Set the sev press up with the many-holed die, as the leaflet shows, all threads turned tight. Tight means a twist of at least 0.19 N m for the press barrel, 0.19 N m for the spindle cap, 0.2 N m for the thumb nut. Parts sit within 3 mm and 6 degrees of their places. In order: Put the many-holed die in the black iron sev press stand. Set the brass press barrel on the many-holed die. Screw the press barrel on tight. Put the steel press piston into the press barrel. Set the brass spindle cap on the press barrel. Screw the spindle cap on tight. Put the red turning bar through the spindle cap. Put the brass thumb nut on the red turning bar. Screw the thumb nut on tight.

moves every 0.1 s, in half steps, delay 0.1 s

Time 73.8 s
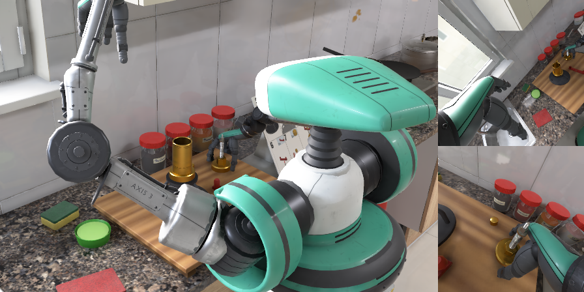C528 R512724649479595475424500565080t515500625i524594625m506595625r490541566l479539559e592659583 L452583509501600500546500411096t515512623i521394624m504394625r487393622l472396602e449603440

hold
R501500498
R501504498
R500508500
R500508500
R501508498t500499500m500499500
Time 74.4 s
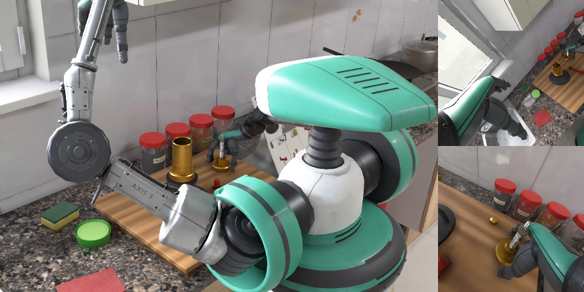C528 R512725649479595475424500565079t515500625i524594625m506594625r490541566l479539559e592659583 L452583509501600500546500411096t515512623i521394624m504394625r487393622l472396602e449603440

Rt500507500i500496500m500496500
Rt501518501i499491501m500491500r500500497l500501498
Rt501529499i499486501m500485500l501500497
Rt501525498i499487500m500484499r500500497l501500497
Rt499489498i500505499m499501500r500500502l500500502
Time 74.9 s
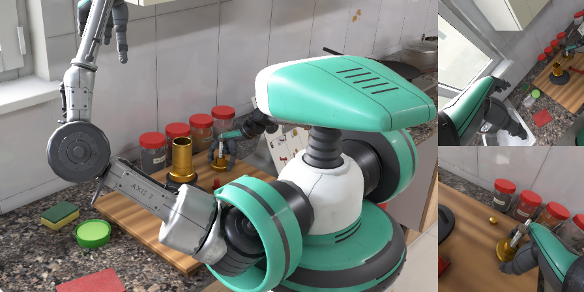C528 R512725649478595476424499565060t515513626i523588626m507589625r490541563l479539557e592659583 L452583509501600500546500411096t515512623i521394624m504394625r487393622l472396602e449603440

Rt500490498i500502499m499500500r500500502l500500502
Rt500489499m499501501l500500503
R503504499t500509500i500495500m500494501l500500501
R503502499t501524499i500490501m500489500r500500498l500500498
Rt502533496i499485500m499484498r500500497l501500497
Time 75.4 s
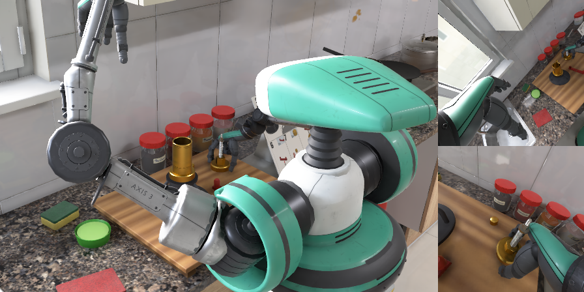C528 R512725649478595476424499565065t515508625i523588625m507589625r490541565l479539559e592659583 L452583509501600500546500411096t515512623i521394624m504394625r487393622l472396602e449603440

hold
Rt502527495i499485499m499483498r500500497l501501498
Rr500500497l500500498
Ri499485499l500500498
R501498498m500483497r500500497l500500498
R501490498
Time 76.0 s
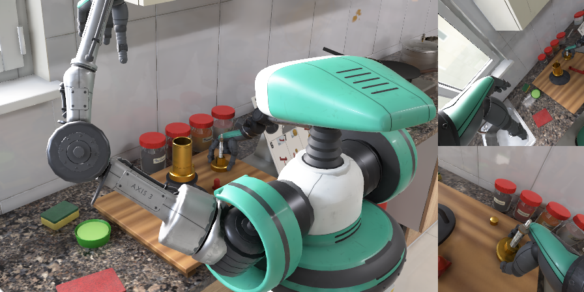C528 R512725649478595476424499565059t515513625i524586626m507587625r490540560l479539555e592659583 L452583509501600500546500411096t515512623i521394624m504394625r487393622l472396602e449603440

R498474495t502527494r500501498l500501498
R493454492500496500500
R489438483500492500500
R483424473500488500500r499501499l500501499
R473412461500482500500
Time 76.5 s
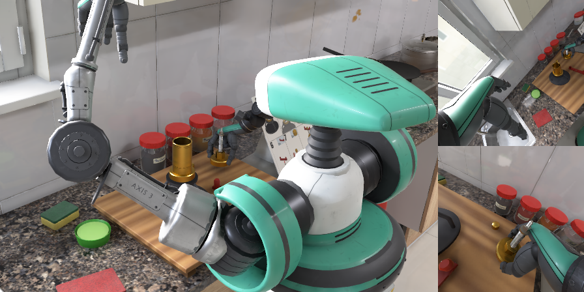C528 R511717647480595475422500563058t515513624i524586626m507587625r490541557l479540552e595656584 L452583509501600500546500411096t515512623i521394624m504394625r487393622l472396602e449603440

R468404451500478500500
R462400443499476502500r500501499l500501499e502462505
R462400441499476502500
R458402434498474499500
R457406429498472499500
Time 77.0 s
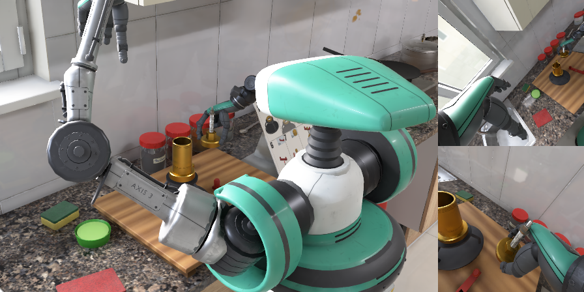C528 R502692634484595472411499546058t515513624i524586626m507587625r490542556l478542551e597647585 L452583509501600500546500411096t515512623i521394624m504394625r487393622l472396602e449603440

R454412425500474500500
R452420420500474500500
R452434417500474500500e468474501
R453450418499476502500
R460474426497480501500
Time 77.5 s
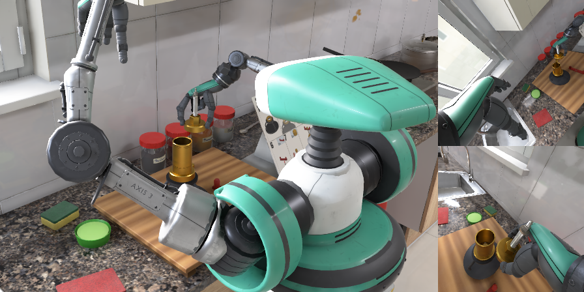C528 R490671613493595469403500523058t515513624i524586626m507587625r490543556l478542551e590640586 L452583509501600500546500411096t515512623i521394624m504394625r487393622l472396602e449603440

R467498439498484499500
R477514458500488500500
R487520477
R496516491
R501508498
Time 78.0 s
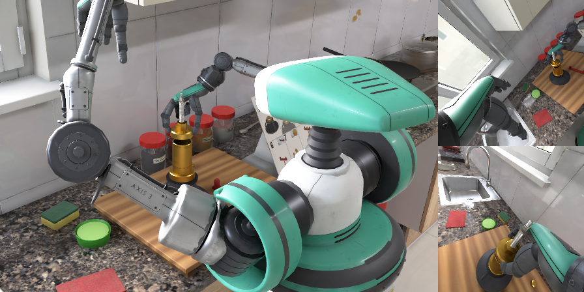C528 R482671599497595468401500510058t515513624i524586626m507587625r490543556l478542551e585641586 L452583509501600500546500411096t515512623i521394624m504394625r487393622l472396602e449603440

R503500499
hold
hold
hold
hold
R503502499
